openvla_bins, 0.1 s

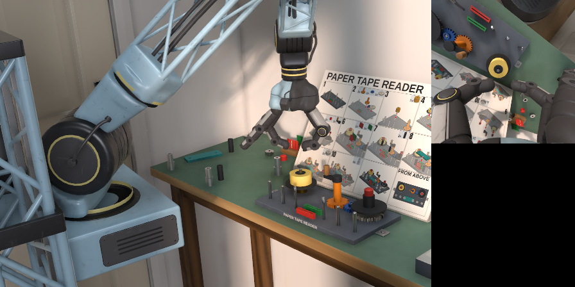R 196 12 1473, 6 94 33, -91 -8 40, 30, tips 0 -28 158, 30 121 160, 0 25 160, -30 124 157. Base. Camera 621, -9 -94 -32

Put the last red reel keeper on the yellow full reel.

124 126 145 130 142 134 50 128 128 128 128 128 128 128 128 128 128 128 128 128 128 128
